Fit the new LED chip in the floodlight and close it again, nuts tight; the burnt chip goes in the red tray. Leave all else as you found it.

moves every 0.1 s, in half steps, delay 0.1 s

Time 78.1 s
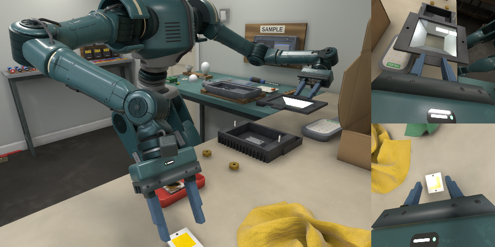C522 R490586333527587458416500446059e415511391 L597572479438558447435500576039e576542559

R500524500
hold
R498500501
R498500501500500500460
R500500500500500500460
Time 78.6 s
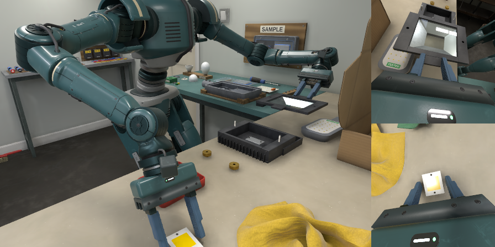C522 R489592333527587458416500446059e417513391 L597572479438558447435500576039e576542559

R500500500500500500460
R500498500500500500460
R500498500500500500490
R500498500500500500490
R500500500500500500490
hold
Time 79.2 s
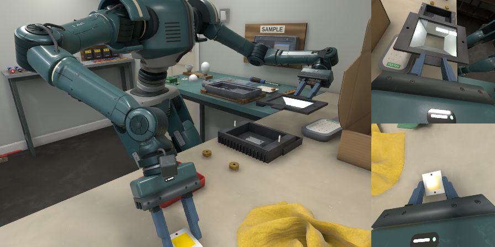C522 R489592333527587458416500446045e417513391 L597572479438558447435500576039e576542559

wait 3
R500480500
R501458502
R505440509
R512436523498498501500
R529448557498496501500
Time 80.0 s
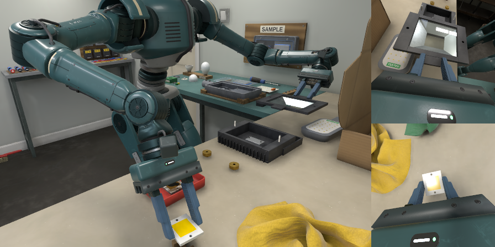C522 R490583334527587458416500446045e415511392 L597572479438558447435500576039e576542559

R549470592500496500500
R561486610500496500500
R564496616500496500500
R564500616500496500500e543510487
R564500616500496500500e554514486
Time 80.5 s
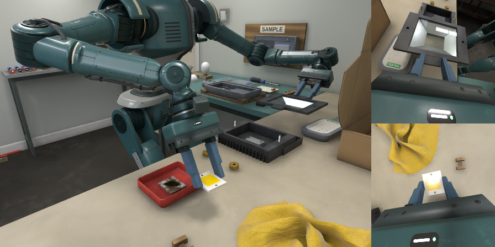C522 R505577360528587459418500443045e416511391 L597572479438558447435500576039e576542559

R564498616e562518486
R562500617502496499500e571524489
R563500614e581528492
R563500614500496500500e595526496
R564498616500496500500
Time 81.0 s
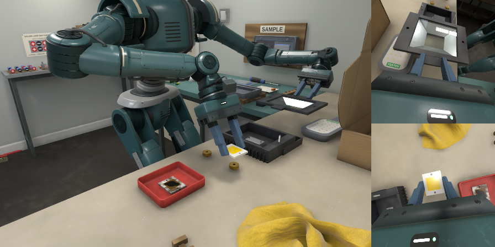C522 R522577390530587460420500441045e434516388 L597572479438558447435500576039e576542559

R564498616499496498500
R564500616500496500500
R563500614500496500500
R560502608502496499500e610522543
R555510598501496497500e595520545
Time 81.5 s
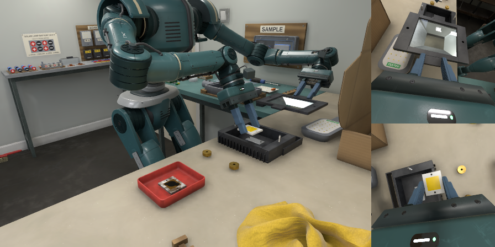C522 R540577421531587461422500438045e464525393 L597572479438558447435500576039e576542559

R535526563499496498500
R515540528
R504530507
hold
hold
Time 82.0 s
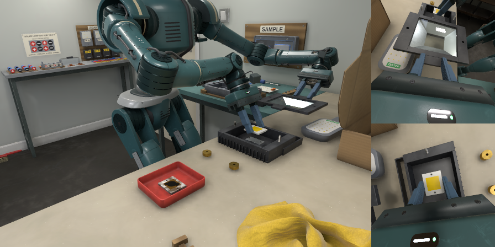C522 R546584432532586461423500436045e477530400 L597572479438558447435500576039e576542559

hold
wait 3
R500516500
R500530500
R500532500
R498524501
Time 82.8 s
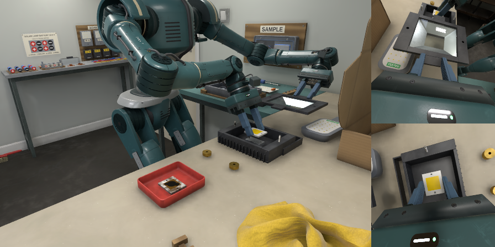C522 R546587432532586461423500436045e477531401 L597572479438558447435500576039e576542559

R498520501
R500520500
hold
R500504500
hold
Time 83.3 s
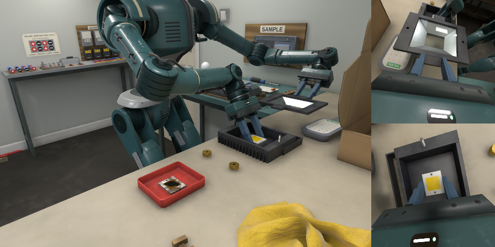C522 R546592432532586461423500436045e476534401 L597572479438558447435500576039e576542559

hold
R500502500500500500512
hold
hold
hold
R498484501
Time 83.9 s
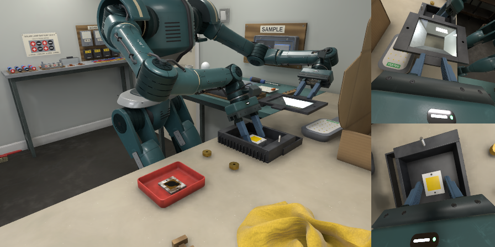C522 R546592432532586461423500436057e476534401 L597572479438558447435500576039e576542559

R498458501
R497444499499488507481 L488498490
R495450498497468520500 L465498471
R484460495491446531500 L441500451
R467468488490426541500 L429500440
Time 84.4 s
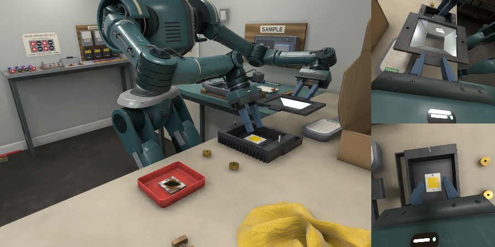C522 R545582432530589465435492425042e477528399 L593572475438558447435500576039e576543559

R447478480492414545500 L424500436e481528476
R429492471494408546500 L423500434
R420500467497404542500 L423498434497500504500
R417502466500402540500 L423500434
R420502467503400537500e419460474 L425502437
